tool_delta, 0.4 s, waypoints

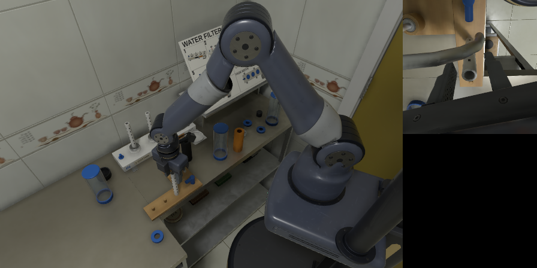R -119 714 513, -1 100 0, 81 1 -58, 42. Base. Camera 1614, -2 71 71, 100 3 0

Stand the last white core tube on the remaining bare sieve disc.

R500500507500500500465
